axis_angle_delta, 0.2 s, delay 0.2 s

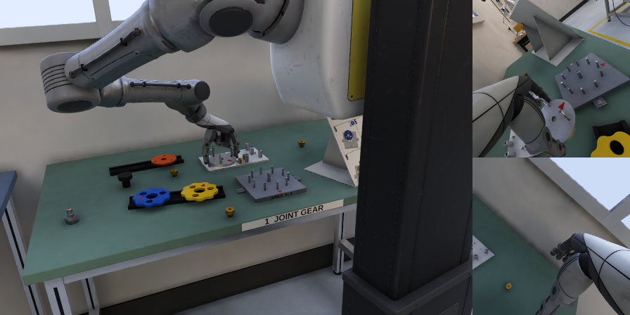R 560 -359 353, 0 0 -100, 100 0 0, 104, tips 9 -10 133, 25 112 135, 7 113 135, -11 113 131. L 517 53 79, 1 0 -100, 5 100 0, 54, tips 11 -3 134, 17 -98 136, 7 -48 68, -11 -47 61. Base. Camera -470 540 514, 82 -44 -37, -50 -87 -5

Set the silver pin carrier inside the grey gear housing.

right position: 0.0 0.0 0.0; ring: 0.0 0.0 0.0
left position: -8.9 -7.5 -0.2; rotation: 0.00 0.02 -1.00 30.8; gripper: 3.9; thumb: 0.2 -3.4 -0.3; index: 0.2 3.2 -0.3; middle: 0.1 0.0 0.0; ring: 0.0 0.1 0.0
base: 0.0 0.0 0.0
